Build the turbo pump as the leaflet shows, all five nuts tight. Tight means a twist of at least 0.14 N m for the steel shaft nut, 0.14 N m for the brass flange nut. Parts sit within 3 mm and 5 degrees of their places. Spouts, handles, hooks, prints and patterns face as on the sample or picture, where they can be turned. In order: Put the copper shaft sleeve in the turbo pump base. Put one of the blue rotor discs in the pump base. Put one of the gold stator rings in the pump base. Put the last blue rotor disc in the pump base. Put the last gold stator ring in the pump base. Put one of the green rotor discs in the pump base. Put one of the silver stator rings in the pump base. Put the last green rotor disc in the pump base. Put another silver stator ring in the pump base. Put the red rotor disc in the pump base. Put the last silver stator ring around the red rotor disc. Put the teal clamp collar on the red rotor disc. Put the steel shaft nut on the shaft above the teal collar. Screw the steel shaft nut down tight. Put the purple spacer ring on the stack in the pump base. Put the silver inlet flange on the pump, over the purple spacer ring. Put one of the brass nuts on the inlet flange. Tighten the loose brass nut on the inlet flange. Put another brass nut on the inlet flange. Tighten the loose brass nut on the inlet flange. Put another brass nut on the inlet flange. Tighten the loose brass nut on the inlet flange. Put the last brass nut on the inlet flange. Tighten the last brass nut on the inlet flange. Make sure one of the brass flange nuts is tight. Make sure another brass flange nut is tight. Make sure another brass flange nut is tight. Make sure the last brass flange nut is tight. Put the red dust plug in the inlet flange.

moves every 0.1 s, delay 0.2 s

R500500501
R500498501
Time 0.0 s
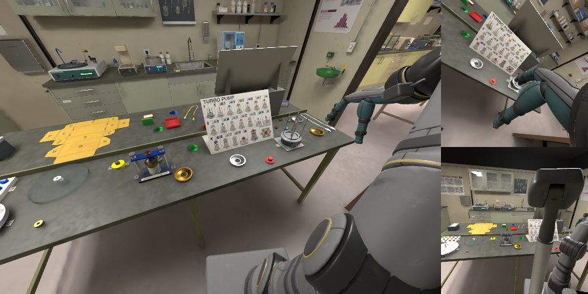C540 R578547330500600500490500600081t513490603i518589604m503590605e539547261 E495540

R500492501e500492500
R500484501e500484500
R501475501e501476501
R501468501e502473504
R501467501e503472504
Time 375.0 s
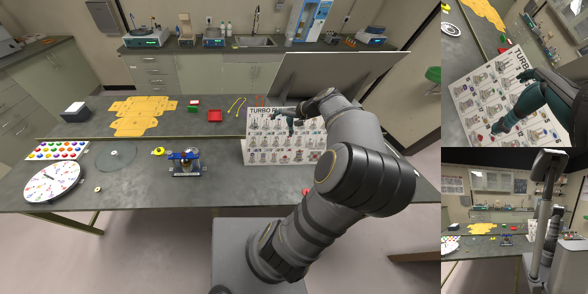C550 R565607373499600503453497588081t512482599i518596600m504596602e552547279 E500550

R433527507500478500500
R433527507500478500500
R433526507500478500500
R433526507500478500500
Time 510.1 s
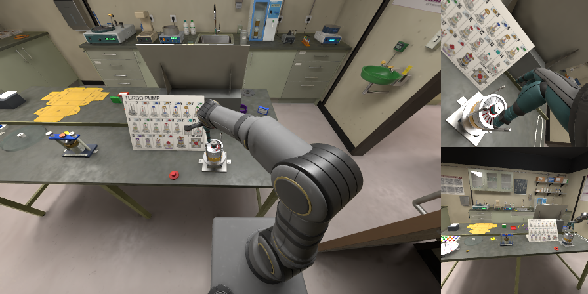C550 R488611369499600503487497599060t513490603i513589604m505536562e535546278 E500550

R470503498500454500500
R471502494500454500500
R475501491500458500500
R480499490500465500500
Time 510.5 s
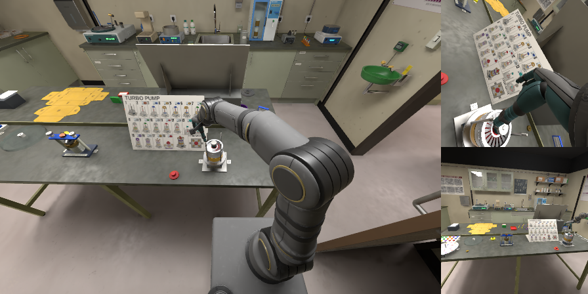C550 R478612368499600502439498580060t513490603i513589604m505536562e535547282 E500550

R487499492500476500500
R493499495500486500500
hold
hold
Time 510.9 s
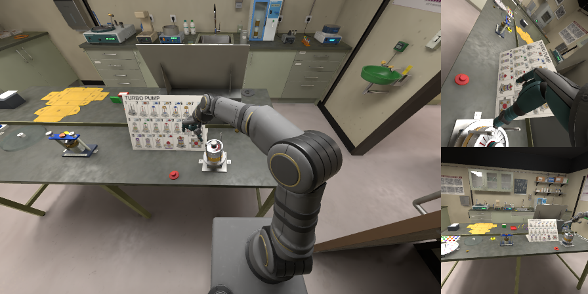C550 R471612365499600502414498552060t513490603i513589604m505536562e536549288 E500550

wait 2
B500501500
B500505500
B500510500
B500516500
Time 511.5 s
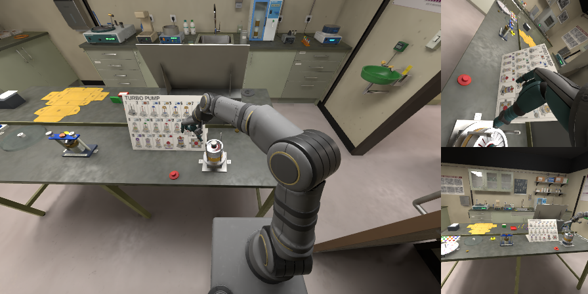C550 R470612365499600501413498549060t513490603i513589604m505536562e536549289 E500550

B500522500
B500527500
B500533500
B501538500
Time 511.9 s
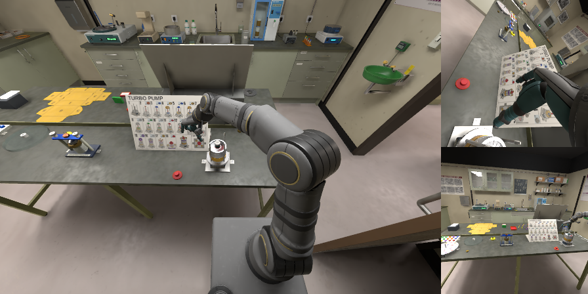C550 R470612365498600501413498549060t513490603i513589604m505536562e536549289 E500550

B501543500
B500547500
B500552500
B500556499
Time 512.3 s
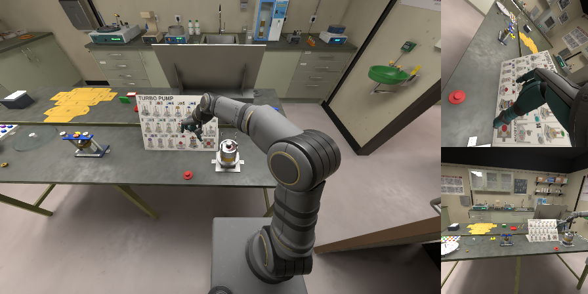C550 R470612365498600501413498549060t513490603i513589604m505536562e536549289 E500550

B501560499
B501564500
B501568500
B500570500
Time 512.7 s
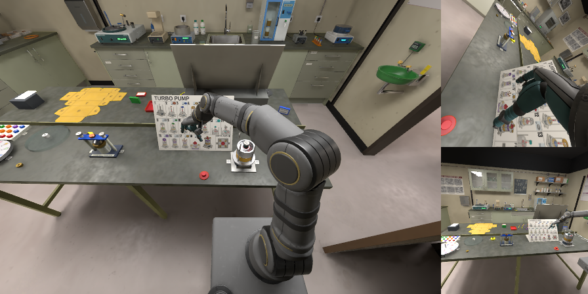C550 R470612365499600501413498549060t513490603i513589604m505536562e536549289 E500550

B500573500
B500575500
B501577499
B501579499
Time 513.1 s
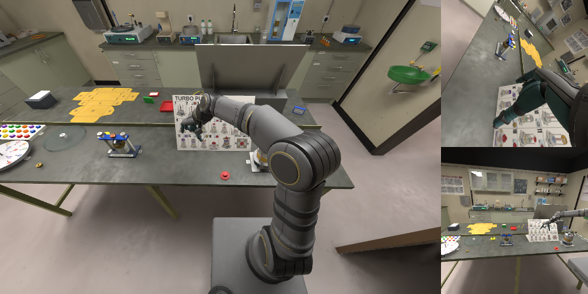C550 R470612365499600501413498549060t513490603i513589604m505536562e536549289 E500550

B501580500
B500581500
B500581500
B500581500
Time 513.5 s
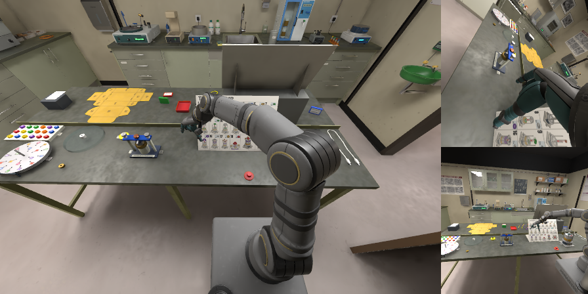C550 R470612365499600501413498549060t513490603i513589604m505536562e536549289 E500550

B501580500
B501579499
B501578499
B500576500
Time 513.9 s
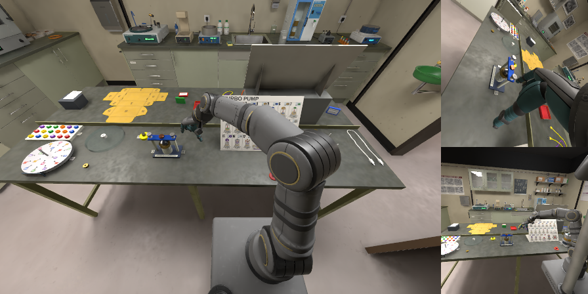C550 R471612365499600501413498549060t513490603i513589604m505536562e537549289 E500550

B500574500
B501572500
B501569500
B501566500
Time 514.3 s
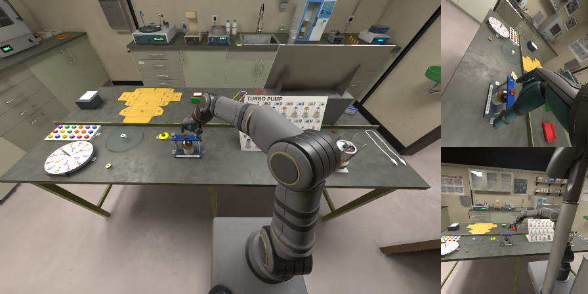C550 R471612365499600501413498549060t513490603i513589604m505536562e537549289 E500550

B500562500
B500558500
B500554500
B501550499
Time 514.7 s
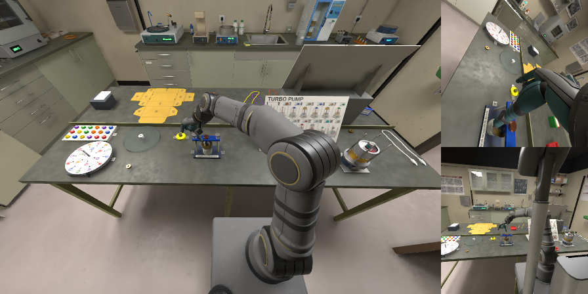C550 R471612365499600501413498549060t513490603i513589604m505536562e537549289 E500550

B501545499
B500540500
B500535500
B500530500
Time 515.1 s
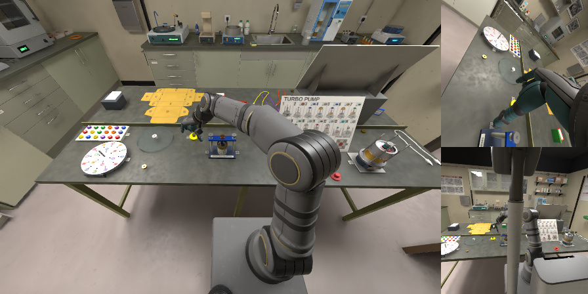C550 R471612365499600501413498549060t513490603i513589604m505536562e537549289 E500550

B500524500
B500519500
B500513500
B500507500
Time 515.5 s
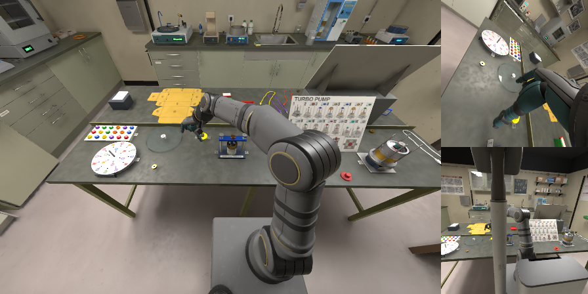C550 R471612365499600501413498549060t513490603i513589604m505536562e537549289 E500550

B500503500
B500504500
B500509500
B500516500
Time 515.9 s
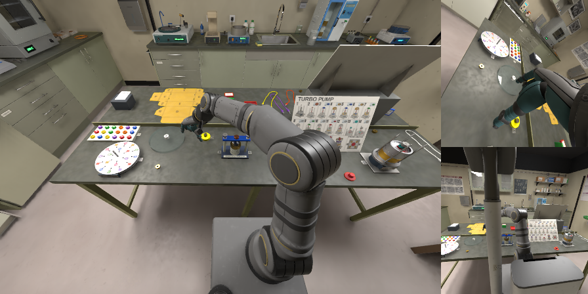C550 R471612365499600501413498549060t513490603i513589604m505536562e537549289 E500550

B500522500
B500527500
B501532500
B501537501
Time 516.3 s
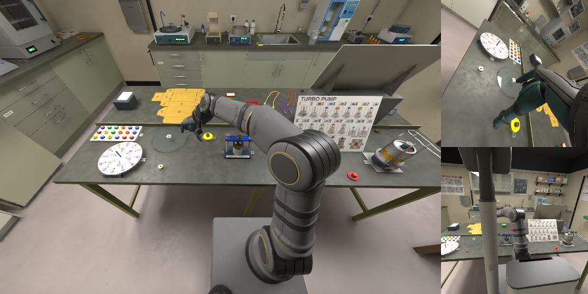C550 R470612365498600501413498549060t513490603i513589604m505536562e536549289 E500550

B500542501
B500547501
B500552500
B501556500
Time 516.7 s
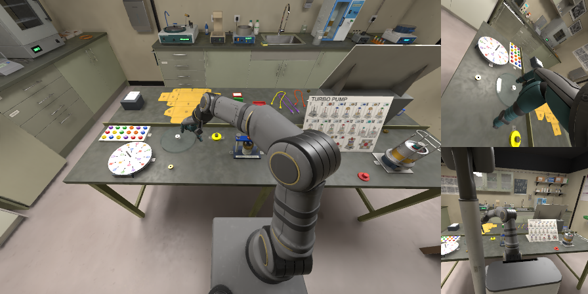C550 R470612365498600501413498549060t513490603i513589604m505536562e536549289 E500550

B500560500
B500564501
B500567501
B501570501
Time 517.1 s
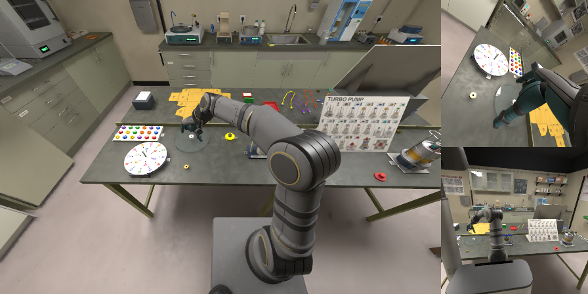C550 R470612365498600501413498549060t513490603i513589604m505536562e536549289 E500550

R501500501 B501573500
B501575500
B500577501
B500578501
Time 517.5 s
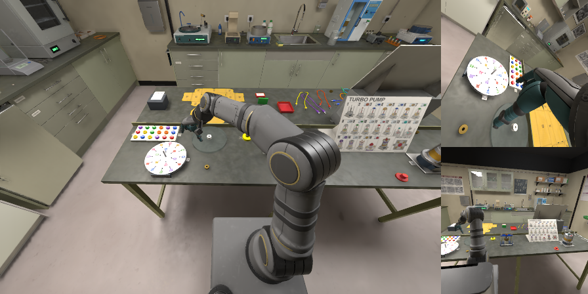C550 R470612365498600501413498549060t513490603i513589604m505536562e536549289 E500550

B500580501
B501581500
B501581501
B501581501
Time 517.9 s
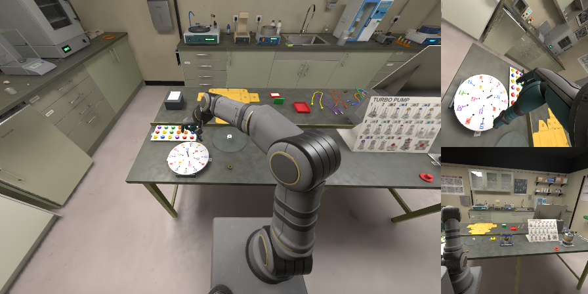C550 R471612365499600501413498549060t513490603i513589604m505536562e536549289 E500550

B500580501
B500580500
B500578500
B501577501
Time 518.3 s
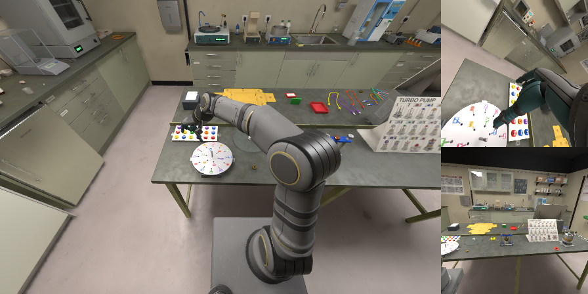C550 R471612365499600501413498549060t513490603i513589604m505536562e536549289 E500550

B501574501
B501572501
B500569500
B500566500
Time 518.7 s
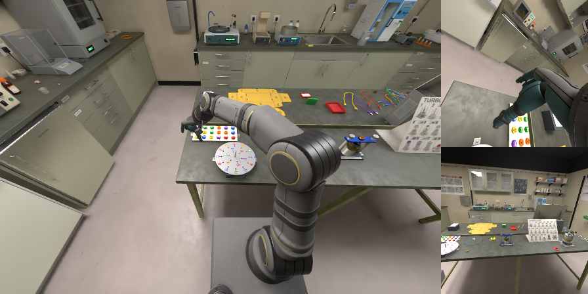C550 R471612365499600501413498549060t513490603i513589604m505536562e537549289 E500550

B500563500
B501559501
B501555501
B500550501
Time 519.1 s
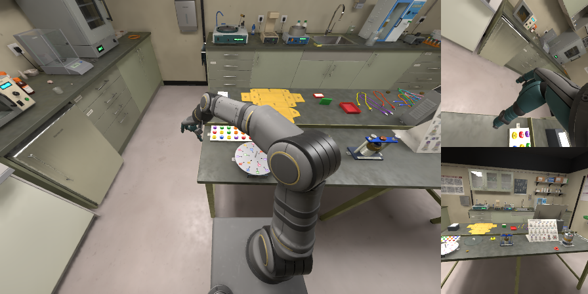C550 R471612365499600501413498549060t513490603i513589604m505536562e537549289 E500550

B500545500
B500540500
B501536500
B500531501
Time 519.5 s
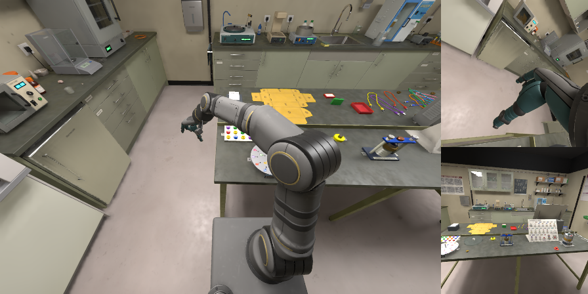C550 R471612365499600501413498549060t513490603i513589604m505536562e537549289 E500550

B500525500
B500519500
B500514500
B500508500
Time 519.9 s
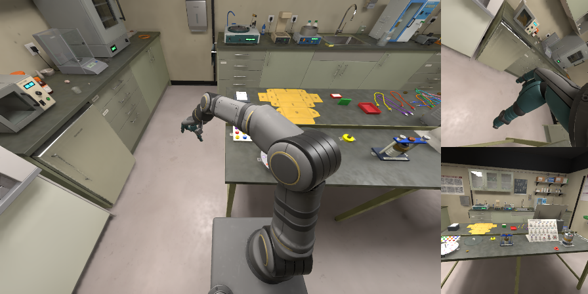C550 R471612365499600501413498549060t513490603i513589604m505536562e537549289 E500550

hold
hold
hold
B500502497
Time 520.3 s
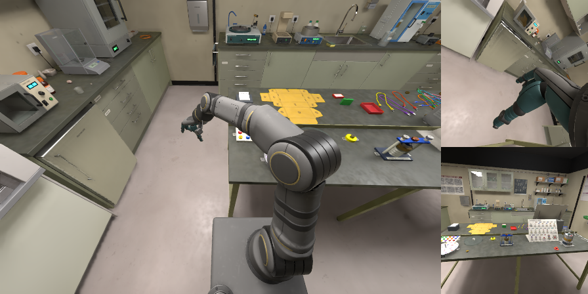C550 R471612365499600501413498549060t513490603i513589604m505536562e537549289 E500550

B500507492
B500513485
B501518478
B501523470
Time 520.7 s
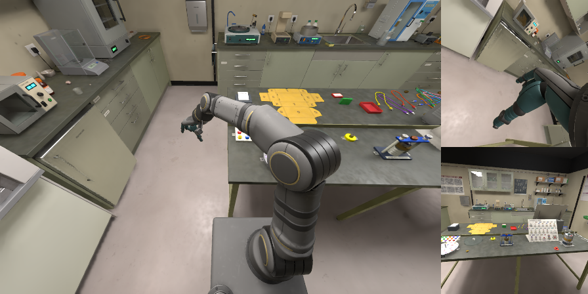C550 R470612365498600501413498549060t513490603i513589604m505536562e536549289 E500550

B502529463
B502535456
B503540450
B503544443
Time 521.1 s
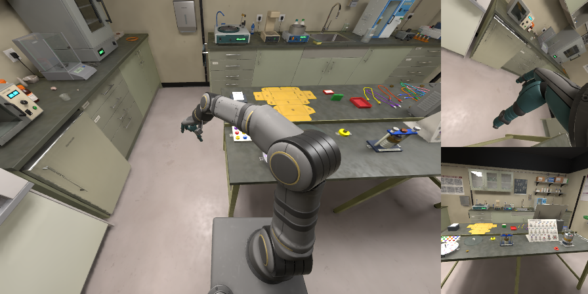C550 R470612365498600501413498549060t513490603i513589604m505536562e536549289 E500550

B504548438
B504552433
B505556428
B506560423
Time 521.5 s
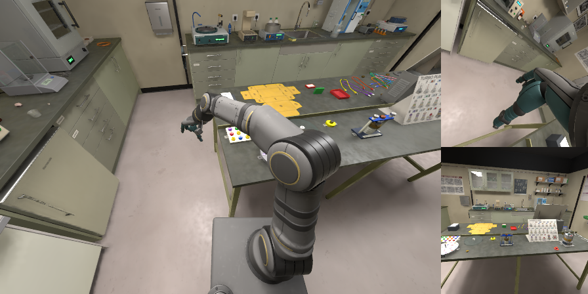C550 R471612365498600501413498549060t513490603i513589604m505536562e536549289 E500550

B506563419
B506565416
B507567414
B507569412
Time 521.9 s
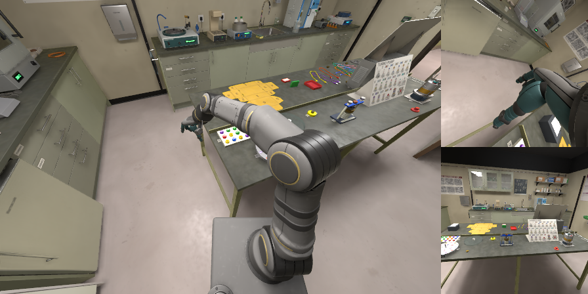C550 R471612365498600501413498549060t513490603i513589604m505536562e536549289 E500550

B508570410
B508571408
B508571408
B507571408
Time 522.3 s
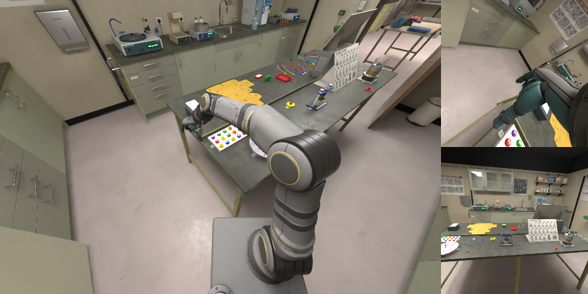C550 R471612365499600501413498549060t513490603i513589604m505536562e537549290 E500550

B507570409
B507569411
B507568413
B507566416
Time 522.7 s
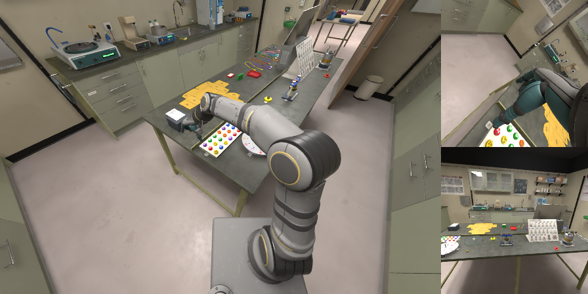C550 R471612365499600502413498549060t513490603i513589604m505536562e537549290 E500550

B506564418
B506560422
B505557426
B505553431
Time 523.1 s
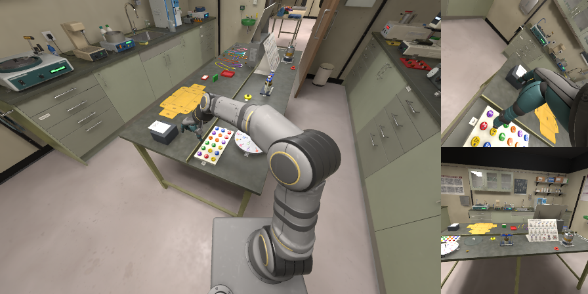C550 R471612365499600501413498549060t513490603i513589604m505536562e537549289 E500550

B504550436
B503545442
B502541448
B502536455
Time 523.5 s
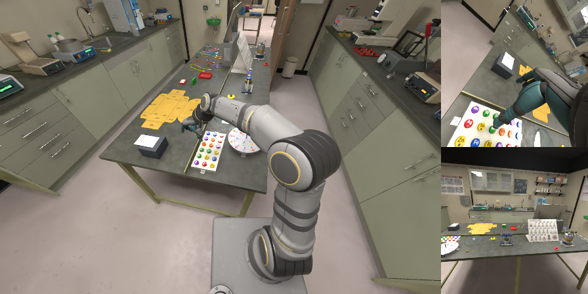C550 R471612365499600501413498549060t513490603i513589604m505536562e537549289 E500550

B502531461
B502525468
B501519475
B501514482
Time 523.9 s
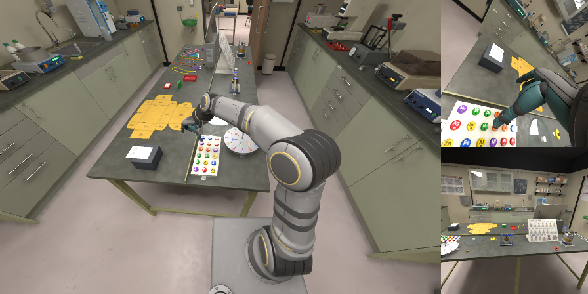C550 R471612365499600501413498549060t513490603i513589604m505536562e537549289 E500550

B500508489
B500504496
B500505500
B500510501
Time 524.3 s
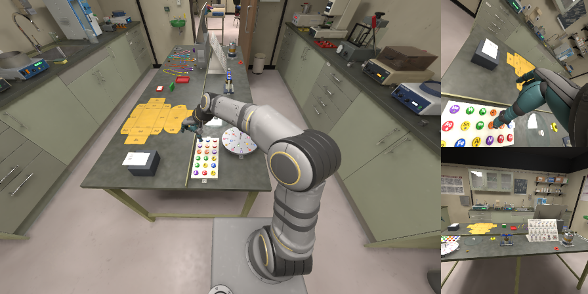C550 R471612365499600501413498549060t513490603i513589604m505536562e537549289 E500550

B500518500
B500525500
B500532500
B500538500
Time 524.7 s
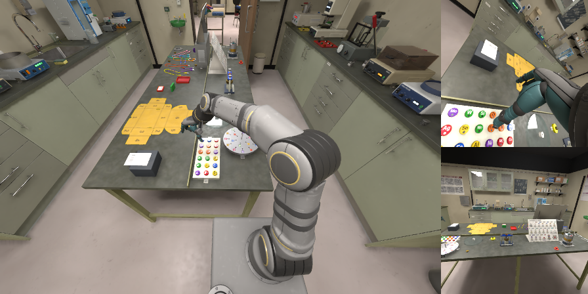C550 R470612365498600501413498549060t513490603i513589604m505536562e536549289 E500550

B500544499
B500549499
B500554500
B500559500
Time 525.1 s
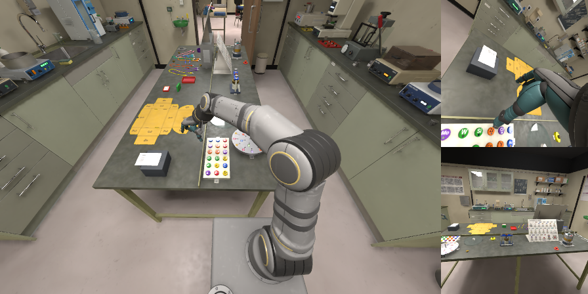C550 R470612365498600501413498549060t513490603i513589604m505536562e536549289 E500550

B500564500
B500568499
B500571500
B500574500
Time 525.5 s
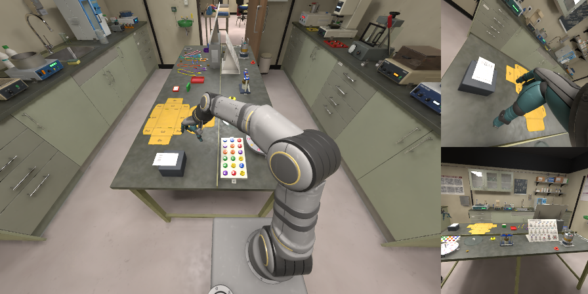C550 R470612365498600501413498549060t513490603i513589604m505536562e536549289 E500550

B500577500
B500578499
B500579499
B500579500
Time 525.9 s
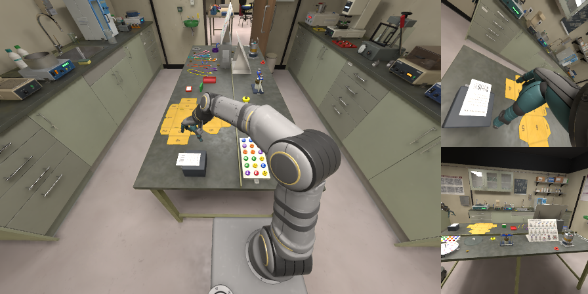C550 R471612365498600501413498549060t513490603i513589604m505536562e536549289 E500550

B500579500
B500578500
B500577499
B500575499
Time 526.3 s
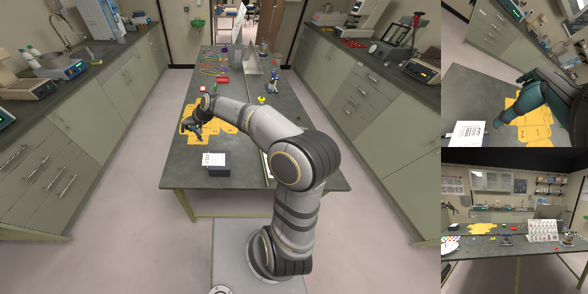C550 R471612365499600501413498549060t513490603i513589604m505536562e537549289 E500550

B500573500
B500569500
B500566500
B500561499
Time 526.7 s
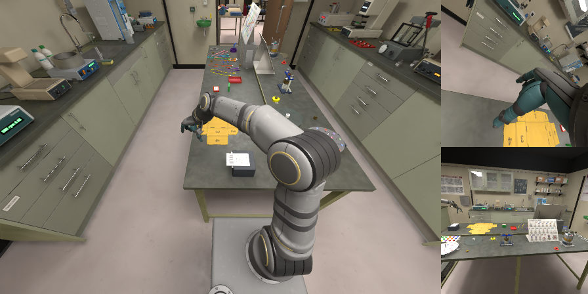C550 R471612365499600501413498549060t513490603i513589604m505536562e537549289 E500550

B500557500
B500551500
B500546500
B500540499
